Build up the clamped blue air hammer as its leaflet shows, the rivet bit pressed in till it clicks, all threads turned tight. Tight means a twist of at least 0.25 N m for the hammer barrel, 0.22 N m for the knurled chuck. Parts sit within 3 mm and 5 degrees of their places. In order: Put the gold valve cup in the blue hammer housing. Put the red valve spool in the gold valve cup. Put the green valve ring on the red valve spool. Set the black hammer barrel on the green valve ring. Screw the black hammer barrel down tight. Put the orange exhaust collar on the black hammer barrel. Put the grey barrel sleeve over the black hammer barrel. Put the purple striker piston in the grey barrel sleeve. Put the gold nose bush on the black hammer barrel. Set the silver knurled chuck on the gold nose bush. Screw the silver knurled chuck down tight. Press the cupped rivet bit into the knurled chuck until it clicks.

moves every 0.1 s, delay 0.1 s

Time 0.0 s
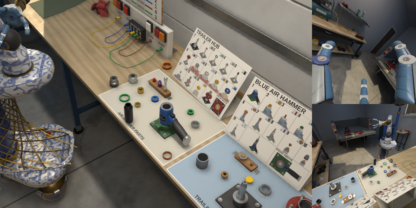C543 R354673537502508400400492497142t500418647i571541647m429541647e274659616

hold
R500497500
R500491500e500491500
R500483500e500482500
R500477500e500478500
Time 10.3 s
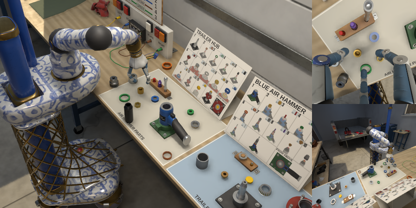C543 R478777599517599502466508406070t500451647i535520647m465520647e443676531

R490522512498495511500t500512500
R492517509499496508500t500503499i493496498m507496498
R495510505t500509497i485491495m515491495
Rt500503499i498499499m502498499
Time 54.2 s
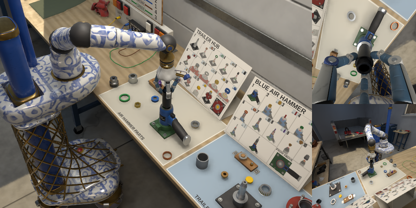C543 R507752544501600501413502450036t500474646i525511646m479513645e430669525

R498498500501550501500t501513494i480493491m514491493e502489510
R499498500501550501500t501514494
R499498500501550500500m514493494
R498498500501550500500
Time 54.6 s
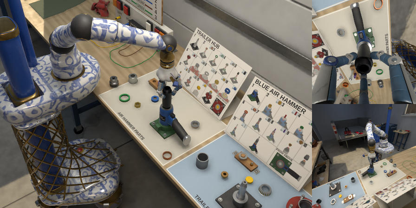C543 R508752544501600500401501514036t500473646i524512646m478511645e430664530

R498498500501550500500t501514495i482493492
R498498501501550500500
R498498501501551501500
R498498501501550501500
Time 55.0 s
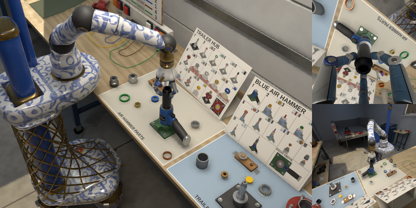C543 R508752544502600500446501584036t500473646i523512645m477511646e431658536

R498499501501550500500e502493511
R498499501501550500500
R498499501502550500500e502495509
R498498501501551501500t501513495i484492493m517492492e501498504
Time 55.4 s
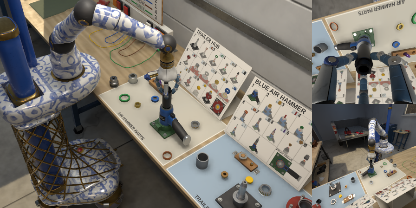C543 R508752544502600500519500598036t500474646i522513645m477512646e433655542

R498498501501550501500e501500500
R498499501502550500500
R498499501502550500500
R498499502501550500500
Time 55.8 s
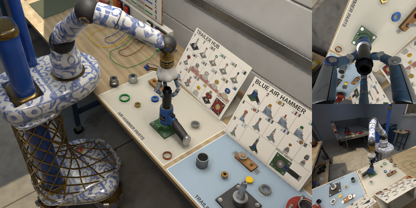C543 R507752544502600501582498558036t500475645i522513646m477513646e433654543

R499499502501537500500
R499499501501516500500t501510495m518490491
R499499501500504500500
hold
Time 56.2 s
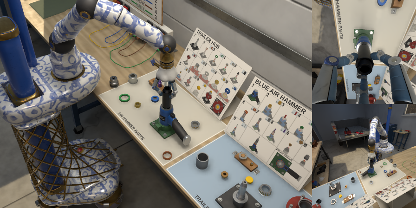C543 R507752544502600500598498519036t500475645i523514646m477514646e434652548

R500497500
hold
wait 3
R499500501t500506498i490495496m509494496
R498501502t500501500i499500500m501499500
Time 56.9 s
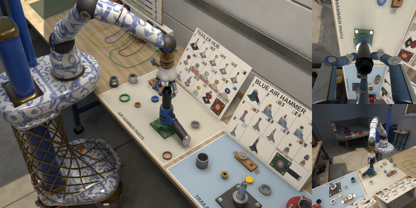C543 R508752544502600500598498518036t500475645i523513646m477513646e434652548

R498501502500499501500t500499500i501500500m499500500
R499501501500495501500t500498500i502501500m499501500
R499501501500477500500t500497500i502501500
R499500500500457500500t500497500i503501500m499501500
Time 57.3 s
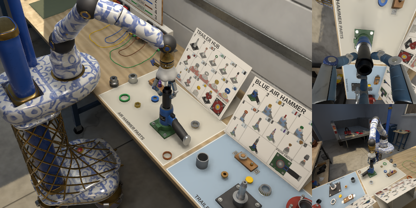C543 R507752544501600500598499522040t500474645i524514646m474514647e434652548

R499500500499448500500m500501499
R500500500499446500500i502501500m500501499
R500499500499446500500e496510483
R500500500499446500500
